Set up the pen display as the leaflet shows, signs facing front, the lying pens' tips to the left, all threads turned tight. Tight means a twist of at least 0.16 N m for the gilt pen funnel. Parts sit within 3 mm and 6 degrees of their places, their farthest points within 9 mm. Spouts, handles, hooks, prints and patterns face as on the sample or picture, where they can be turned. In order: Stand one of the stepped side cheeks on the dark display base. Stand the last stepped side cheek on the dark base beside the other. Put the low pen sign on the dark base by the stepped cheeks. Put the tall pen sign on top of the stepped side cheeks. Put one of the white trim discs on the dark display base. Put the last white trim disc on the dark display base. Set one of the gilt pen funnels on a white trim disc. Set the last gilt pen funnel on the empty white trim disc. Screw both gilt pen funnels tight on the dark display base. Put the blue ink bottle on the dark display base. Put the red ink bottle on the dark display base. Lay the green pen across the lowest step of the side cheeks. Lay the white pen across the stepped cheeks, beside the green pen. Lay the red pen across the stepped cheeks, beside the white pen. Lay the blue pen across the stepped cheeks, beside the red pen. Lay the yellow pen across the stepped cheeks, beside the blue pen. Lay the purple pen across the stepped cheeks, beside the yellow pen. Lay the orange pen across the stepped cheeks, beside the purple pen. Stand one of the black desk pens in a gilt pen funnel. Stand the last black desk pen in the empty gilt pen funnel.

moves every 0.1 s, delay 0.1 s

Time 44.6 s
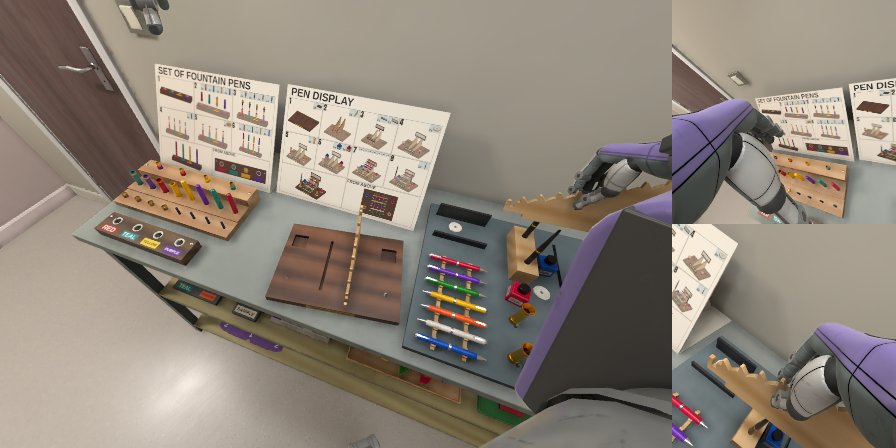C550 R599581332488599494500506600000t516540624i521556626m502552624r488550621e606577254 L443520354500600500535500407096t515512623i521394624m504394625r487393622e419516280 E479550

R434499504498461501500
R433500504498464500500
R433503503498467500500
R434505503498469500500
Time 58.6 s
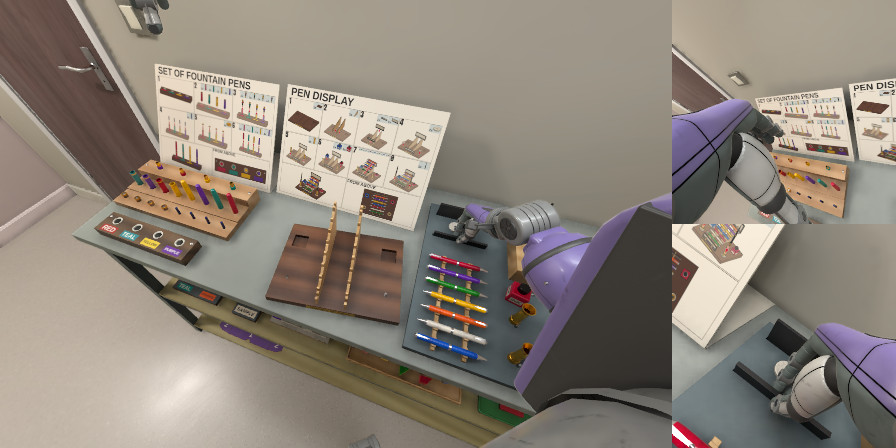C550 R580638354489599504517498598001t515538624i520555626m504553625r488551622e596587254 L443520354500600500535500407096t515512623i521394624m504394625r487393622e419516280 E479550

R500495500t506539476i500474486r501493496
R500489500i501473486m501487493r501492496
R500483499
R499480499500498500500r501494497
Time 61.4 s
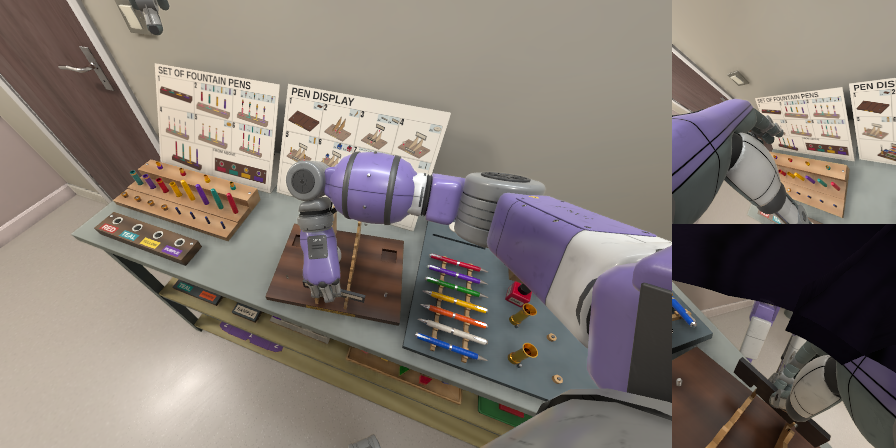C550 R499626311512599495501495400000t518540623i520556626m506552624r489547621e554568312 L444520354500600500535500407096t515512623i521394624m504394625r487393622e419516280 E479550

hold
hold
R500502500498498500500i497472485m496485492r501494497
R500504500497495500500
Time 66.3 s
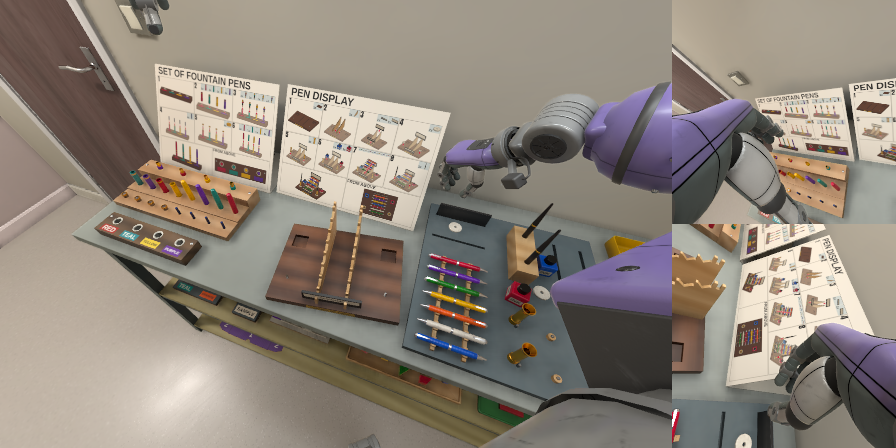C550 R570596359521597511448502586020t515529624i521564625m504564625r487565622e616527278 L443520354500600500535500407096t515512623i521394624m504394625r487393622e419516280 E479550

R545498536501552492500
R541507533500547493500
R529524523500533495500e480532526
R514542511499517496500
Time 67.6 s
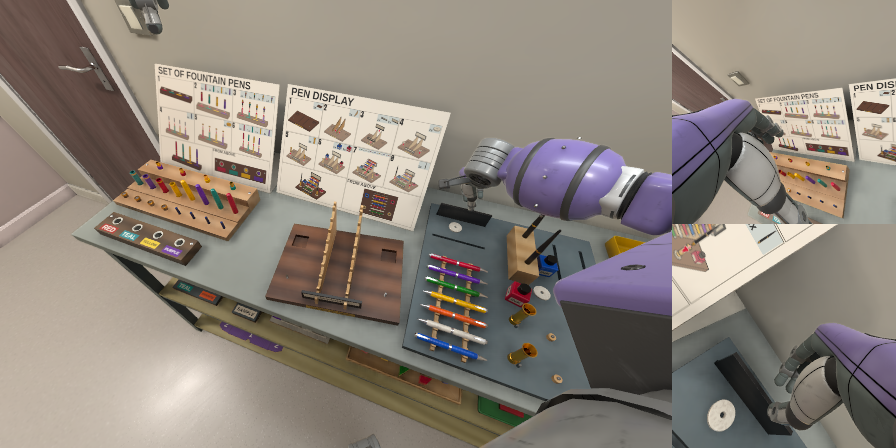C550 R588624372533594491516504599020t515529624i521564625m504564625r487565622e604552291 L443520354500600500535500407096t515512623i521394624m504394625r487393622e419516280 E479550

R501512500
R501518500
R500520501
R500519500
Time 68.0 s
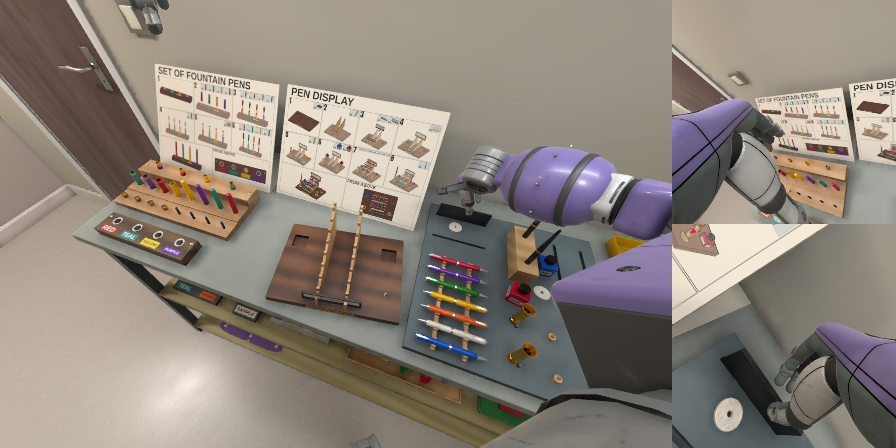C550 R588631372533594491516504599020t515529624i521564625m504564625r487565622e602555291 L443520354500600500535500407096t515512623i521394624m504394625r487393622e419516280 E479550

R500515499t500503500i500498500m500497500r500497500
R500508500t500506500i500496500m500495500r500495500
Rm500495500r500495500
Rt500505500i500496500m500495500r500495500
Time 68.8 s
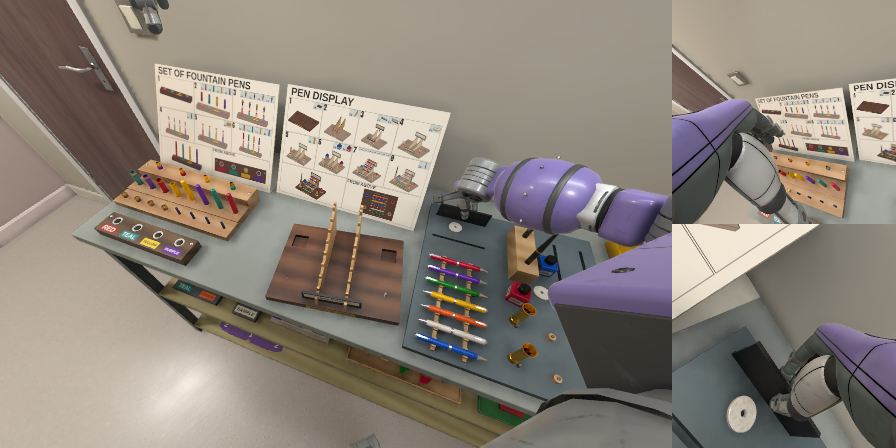C550 R588635372533594491516504599003t515538625i522558626m504554626r487554622e601558291 L443520354500600500535500407096t515512623i521394624m504394625r487393622e419516280 E479550

Rt501517493i499491496m500496497
Rt504533482i498482491m501492494
R500499500t506542473i498475487m501488492
R500494500t505540475m501487493r501494497
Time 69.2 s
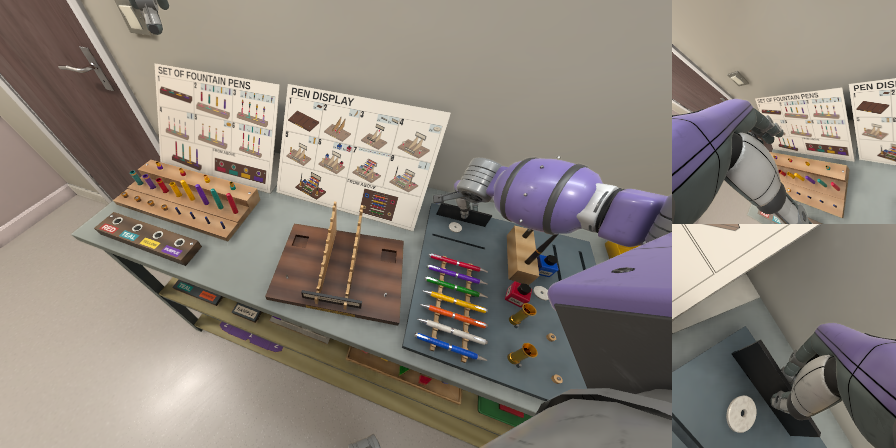C550 R588635372533594491516504599000t516542623i519557625m504555625r487552622e601558291 L443520354500600500535500407096t515512623i521394624m504394625r487393622e419516280 E479550

R500488500t505538476r502493496
R500482500r502492496
R500475500r501493497
R501461500r501495498
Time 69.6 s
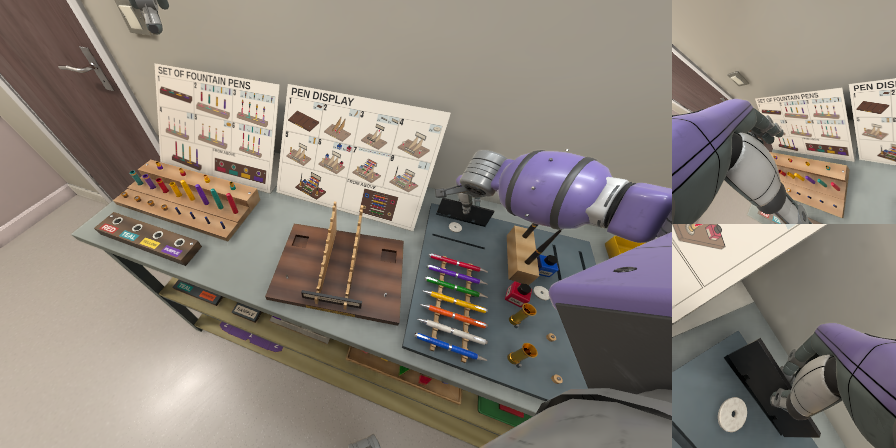C550 R588628372533594491516504599000t517541623i522557625m505554625r488550621e603554291 L443520354500600500535500407096t515512623i521394624m504394625r487393622e419516280 E479550

R501448500
R500438500
R500434500
R500434500
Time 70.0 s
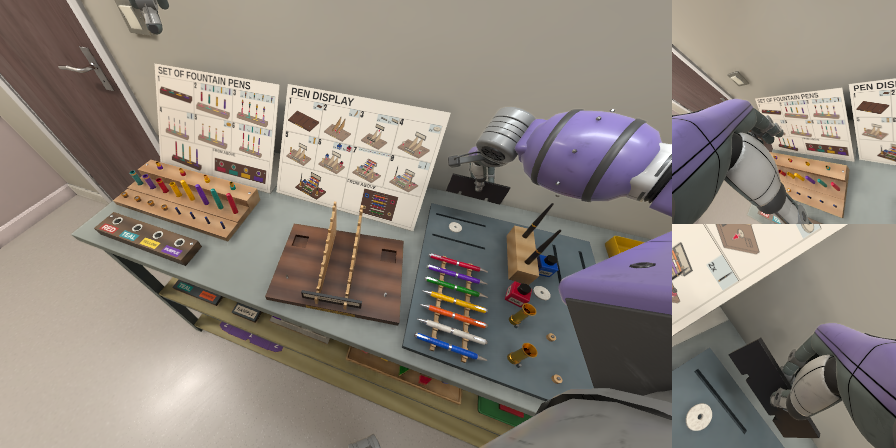C550 R588604372532594492516503599000t517541623i522557625m505554625r488550621e608544289 L443520354500600500535500407096t515512623i521394624m504394625r487393622e419516280 E479550

R500432500e504478500
R499433499499499500500
R498431498500498500500
R495434495499494499500
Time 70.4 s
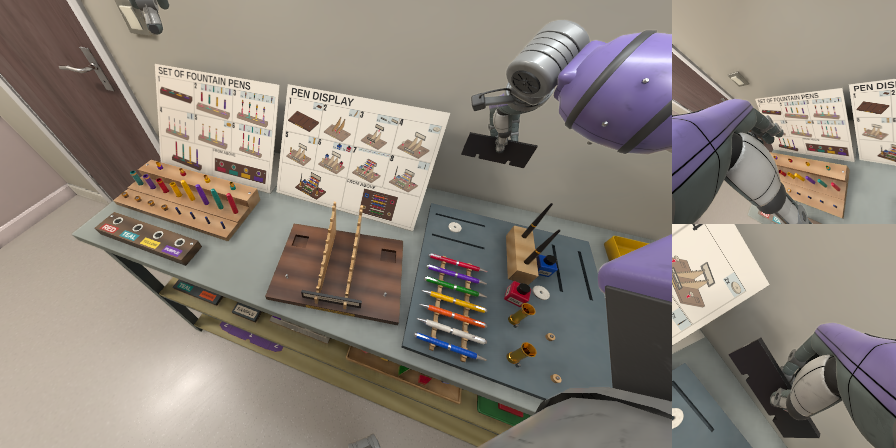C550 R587572372533594492513504599000t517541623i522557625m505554625r488550621e609536289 L443521355500600500536500407096t515512623i521394624m504394625r487393622e419516280 E479550

R492433492500489499500
R486436486500481500500
R480442480500473500500t502538477r500495497
R471453473499461500500
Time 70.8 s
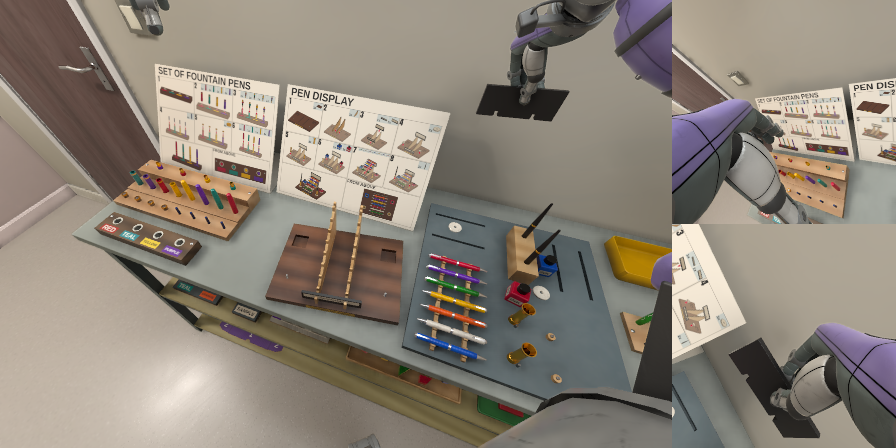C550 R582548367534594501487503599000t517541623i522557625m505554625r488550621e610531288 L443521355500600500535500407096t515512623i521394624m504394625r487393622e419516280 E479550

R464468469499451500500
R460487470499446500500
R459503473499445501500
R457516478499444501500
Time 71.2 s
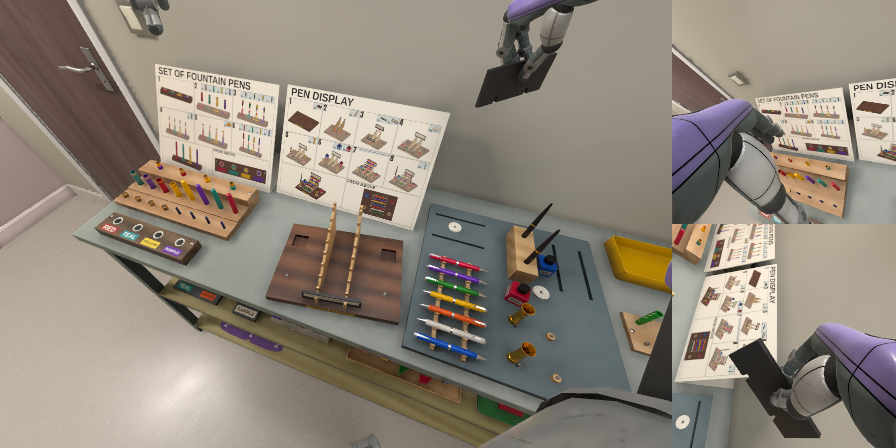C550 R565540355525594524423505563000t517541623i522557625m505554625r488550621e615526280 L443521355500600500535500407096t515512623i521394624m504394625r487393622e419516280 E479550

R458525483499446501500
R456535487499444501500
R457540492499445502500e483523530
R457546497498446501500e473531540
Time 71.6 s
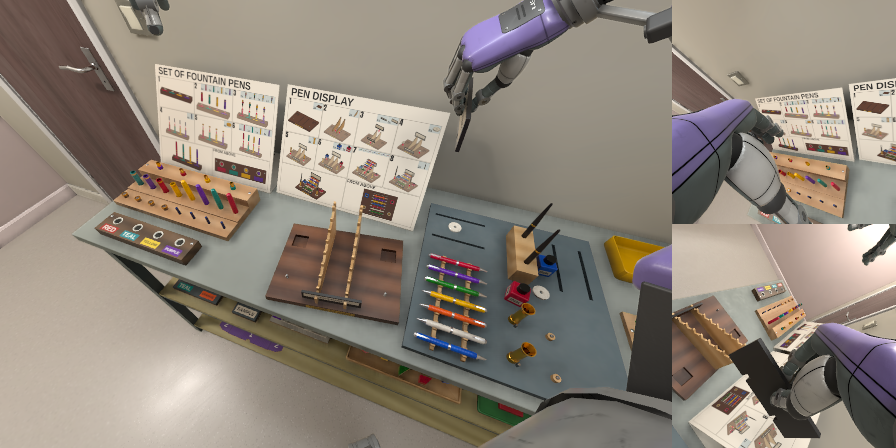C550 R544555350496594533402503479000t517541623i522557625m505554625r488550621e612530285 L443521354500600500535500407096t515512623i521394624m504394625r487393622e419516280 E479550

R456549501499446501500
R457550505500449501500
R458553507500451500500
R460551511500454499500
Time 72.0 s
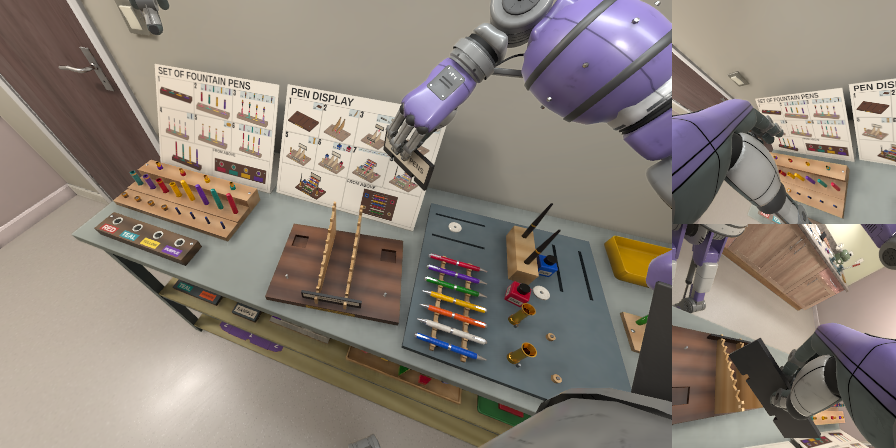C550 R528575351476594523436502423000t517541623i522557625m505554625r488550621e593546305 L443521354500600500536500407096t515512623i521394624m504394625r487393622e419516280 E479550

R460551513500455499500t501538477i497474487m500488494
R462550514500458500500e430508531
R467544514500465500500e434498524
R477531511501475499500e448496515
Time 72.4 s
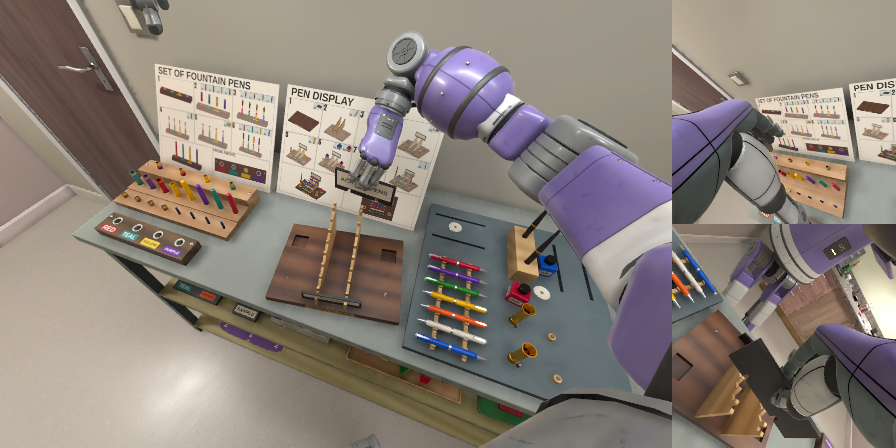C550 R512595356466594504490501400000t517541623i522557625m505554625r487550621e564551318 L443521354500600500536500407096t515512623i521394624m504394625r487393622e419516279 E479550

R485520508502484499500
R494510505501493500500
R499503502501498500500
hold
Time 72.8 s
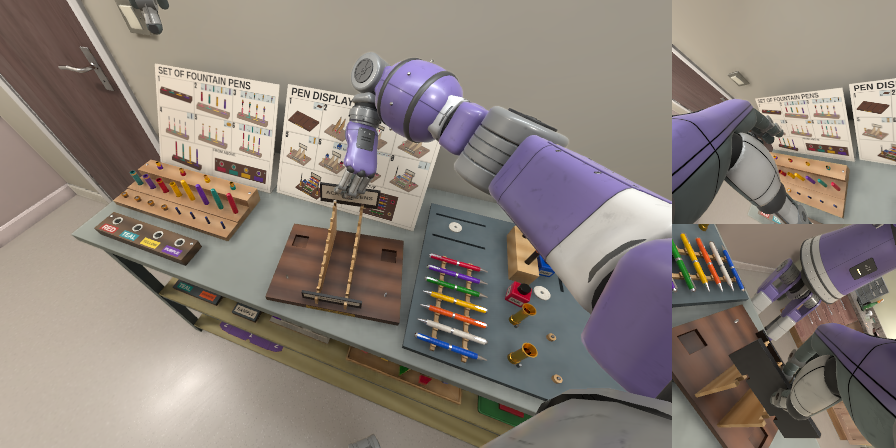C550 R508600358466594500506502400000t517541623i522557625m505554625r487550621e553550320 L443520354500600500535500407096t515512623i521394624m504394625r487393622e419516280 E479550

hold
R499504501499501499500
R497508502497501499500
R497510502
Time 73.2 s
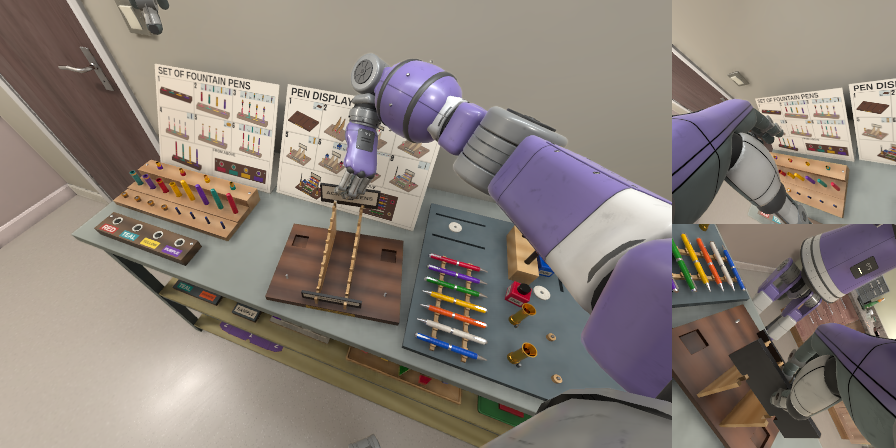C550 R507602358467594498505500400000t517541623i522557625m505554625r487550621e551550320 L443520354500600500536500407096t515512623i521394624m504394625r487393622e419516280 E479550

R500510501
R501508500
R500506500
R500506500
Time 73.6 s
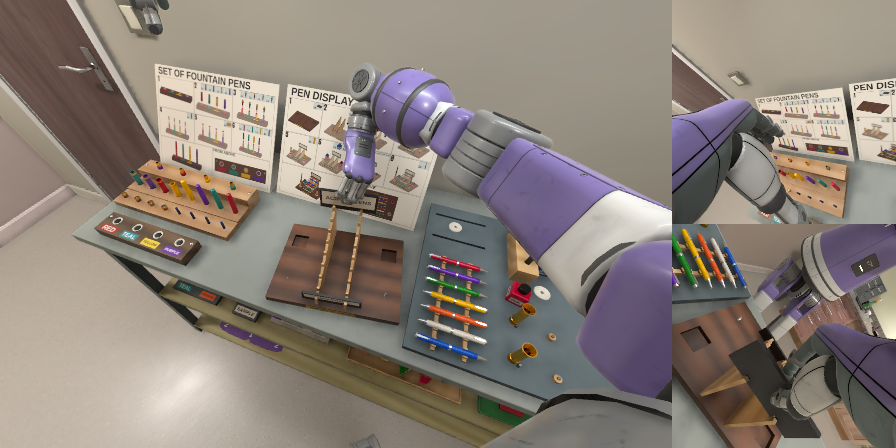C550 R507606358467594498505499400000t517541623i522557625m505554625r487550621e549551320 L443520354500600500535500407096t515512623i521394624m504394625r487393622e419516280 E479550

R500507500
R500508500
R500508500t500537478i497474486r501495498
hold
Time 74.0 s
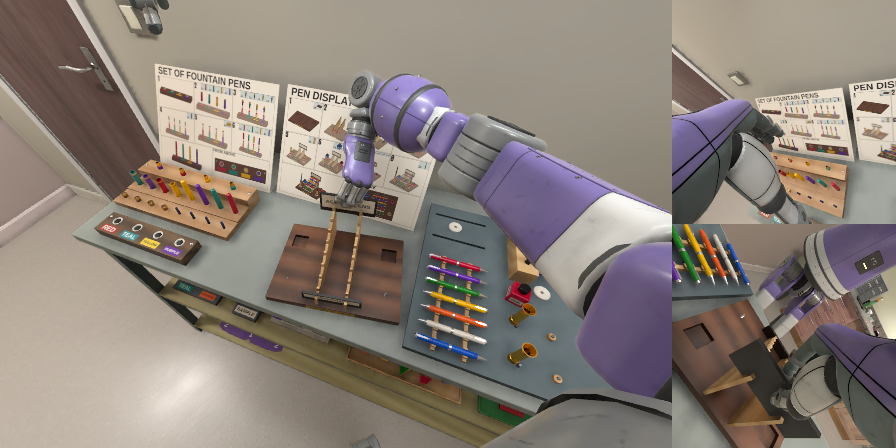C550 R507608358467594498505499400000t517541623i522557625m505554625r487550621e548552320 L443520354500600500535500407096t515512623i521394624m504394625r487393622e419516280 E479550

R500504500
R500504500
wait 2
R500502500
R500501500t499529485i498480491m500491496r501496498
Rt499511496i499493497m500497498r500499499
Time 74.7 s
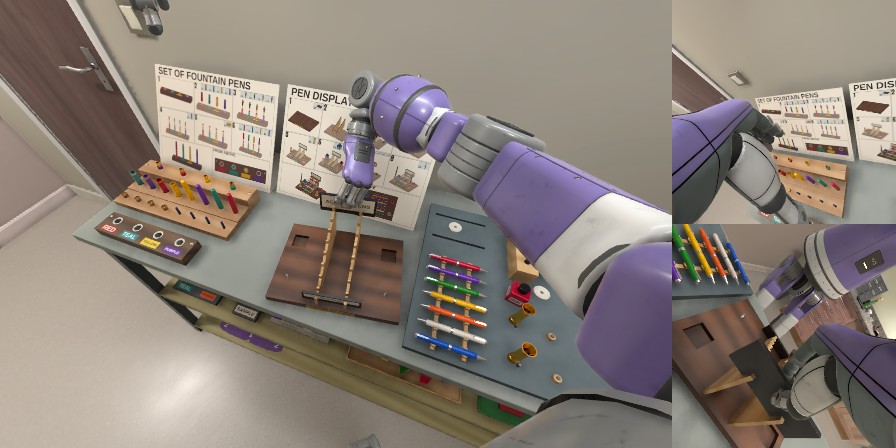C550 R507608358467594498504499400000t516541624i522557625m505554625r488550621e548552320 L443521354500600500536500407096t515512623i521394624m504394625r487393622e419516280 E479550

Rt500499500i501500500m500501500r500501500
Rt501499500i503501500
Rt500499500i501502500m500502500r500502500
Rt500499500i501502500m500502500r500503500
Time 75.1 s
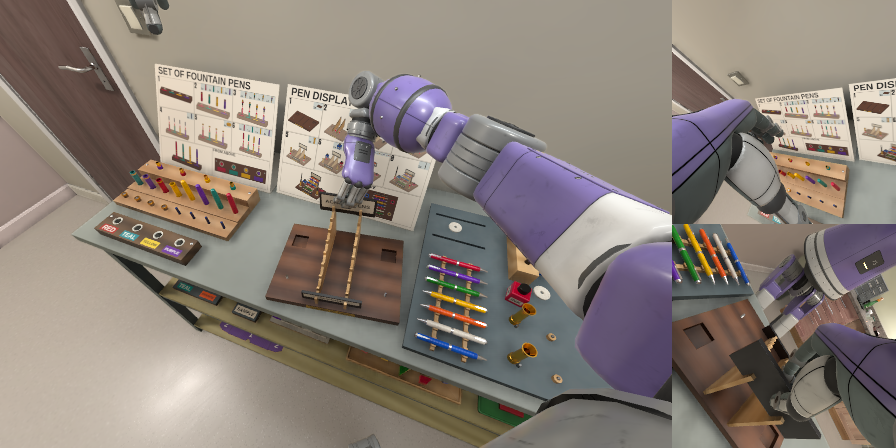C550 R507608358467594498505499400004t517539624i521559625m505555625r488552621e548552320 L443520354500600500535500407096t515512623i521394624m504394625r487393622e419516280 E479550

Rt500494500i501505500m500506500r500508500
Rt499492500i500505500m500506500r500510500
Rt499494500i499503500
Ri499499500m499502500
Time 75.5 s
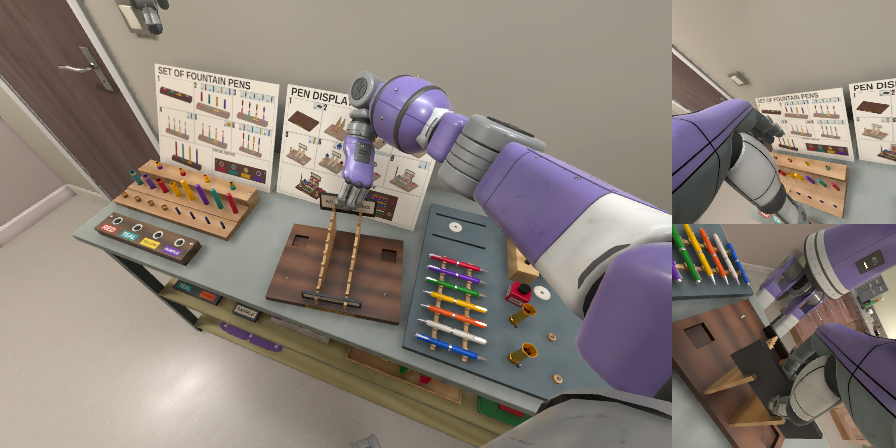C550 R507609358467594498505499400016t516532624i522564625m505562625r488561621e548553320 L443520354500600500535500407096t515512623i521394624m504394625r487393622e419516280 E479550

R500499499
R500492500r500501501
R501485499500502500500
R506479496500509499500
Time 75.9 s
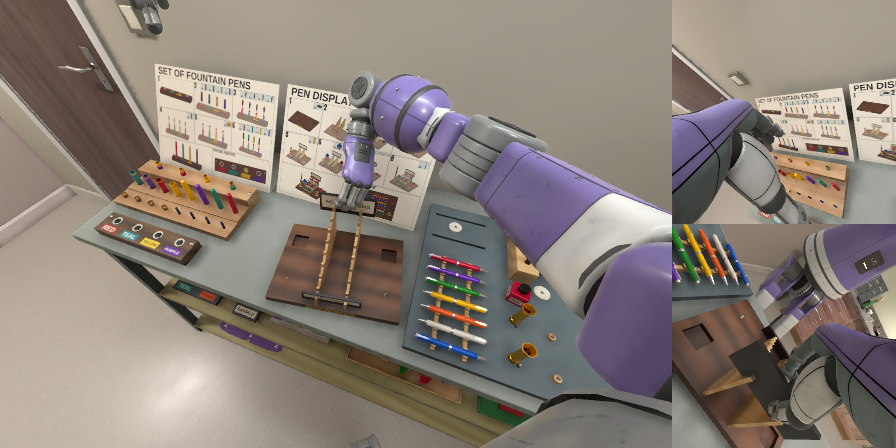C550 R507606358467595498504499400016t516531624i521562625m504562625r487563622e550552320 L443520354500600500535500407096t515512623i521394624m504394625r487393622e419516280 E479550

R514478491500519499500
R525484485500533498500e569505482
R532493481499545497500e581505470
R536498480497552497500e582500460
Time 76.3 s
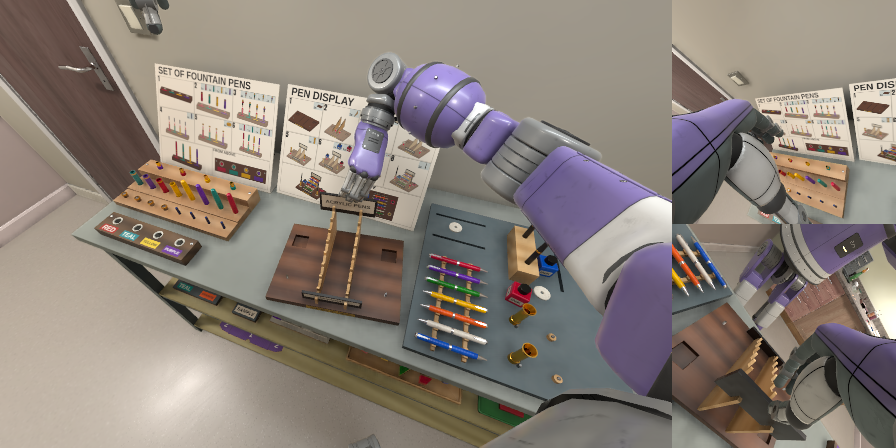C550 R516599353474596512461501408016t515531624i521562625m504562625r487563622e576553313 L443520354500600500535500407096t515512623i521394624m504394625r487393622e419516279 E479550

R533501483497549498500e569493458
R521500490498532499500
hold
R500502500499502501500
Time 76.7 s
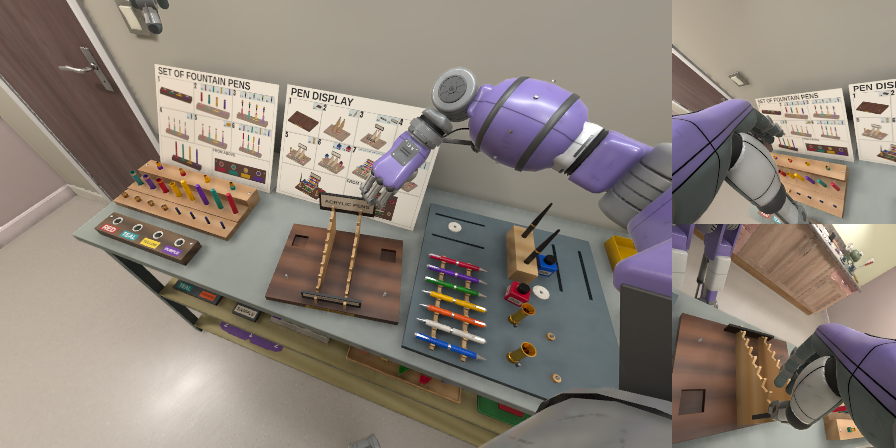C550 R525599349484597520423500436016t515531624i521562625m504562625r487563622e594551302 L443520354500600500535500407096t515512623i521394624m504394625r487393622e418516280 E479550

hold
hold
hold
hold
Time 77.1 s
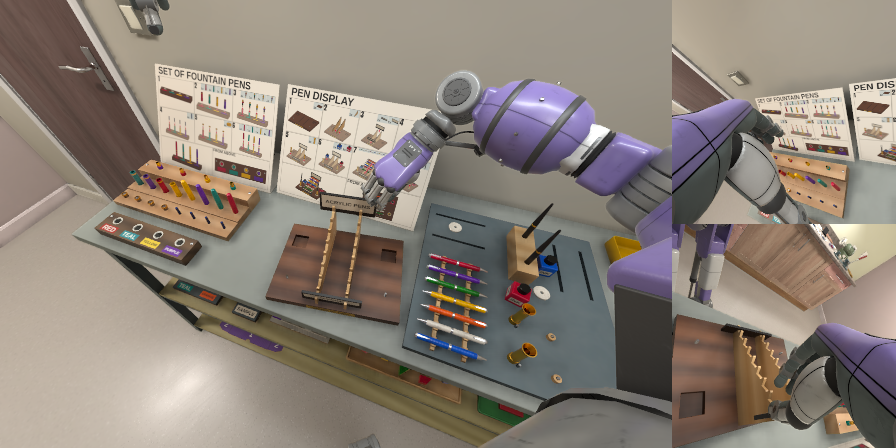C550 R526599349483597519423499436016t515531624i521562625m504562625r487563622e595551301 L443521354500600500535500407096t515512623i521394624m504394625r487393622e419516280 E479550

Rt500499501i500502501
Rt499490503i499513503m500494496r500495497
Rt499475502i497528502m501482477r502482484
Rt500464499i496536498m502482461r502477465
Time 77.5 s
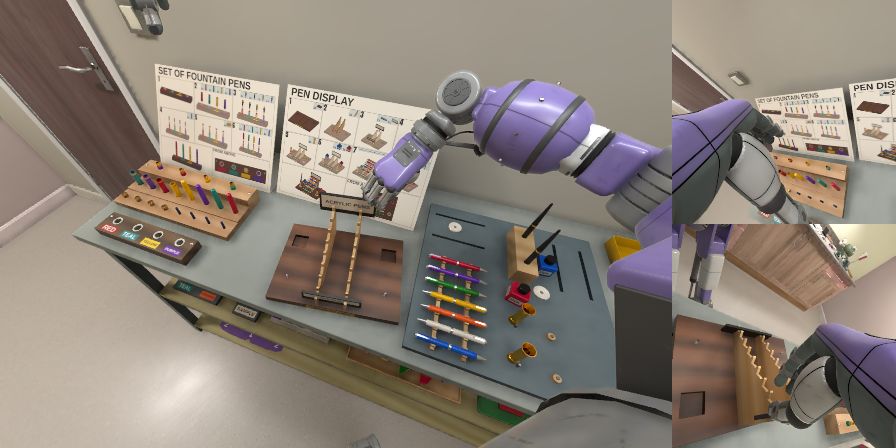C550 R526599349483597519423499436024t515525626i521571628m504558622r488560620e595551301 L443521354500600500535500407096t515512623i521394624m504394625r487393622e419516280 E479550

Rt500467496i495529495m502489461r501485455
Ri498516496m501498477r501496464
Rt500491498i498506498m501499490r501500483
Rm500500495r501499493
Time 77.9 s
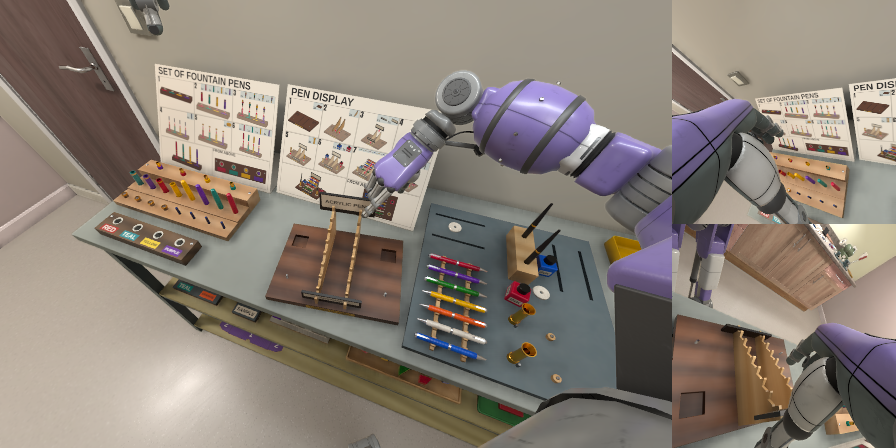C550 R526599349483597519423499436070t515488623i516605624m506542578r490540570e595551301 L443521354500600500535500407096t515512623i521394624m504394625r487393622e419516280 E479550

Rm500501496r500500497
hold
Rr500501499
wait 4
R506497497500507499500t500505502i500489502
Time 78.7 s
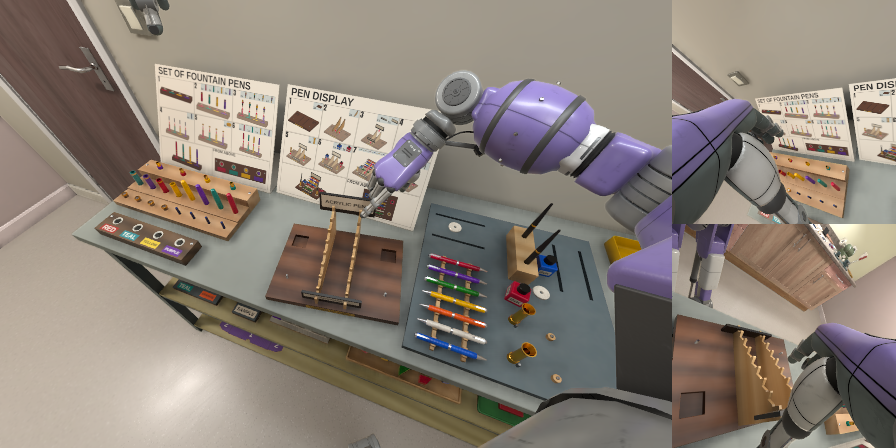C550 R526599349483597519423499436072t515488623i515605624m506543574r490540566e595551301 L443521354500600500535500407096t515512623i521394624m504394625r487393622e419516280 E479550

R513495493499516499500t500511501i500483499
R524498488498529499500t500511501i500484496
R533504485497542499500t500512500i500488489
R538508486496550500500i501489484
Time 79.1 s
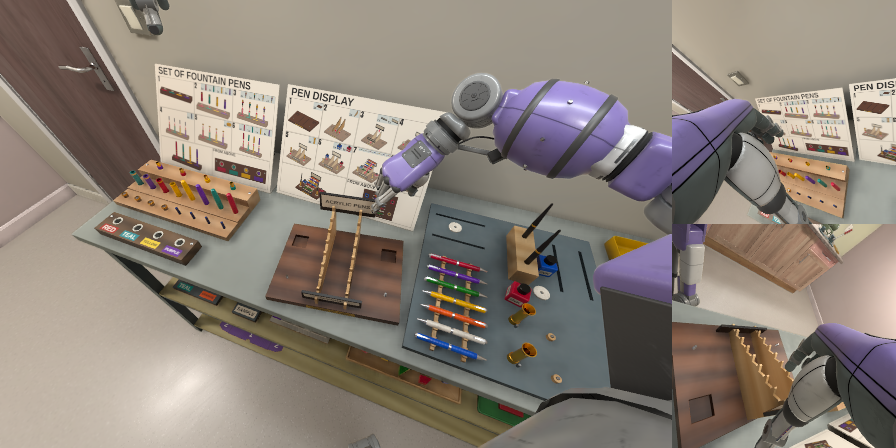C550 R533598345492597521407500464053t515497624i515587622m506543574r490540566e608543289 L443521354500600500535500407096t515512623i521394624m504394625r487393622e419516280 E479550

R538510489495551501500i501491488
R534511495496547501500t500500497i500497493
R528511499497542501500t500505493i500499499
R525511502497539502500t501511485
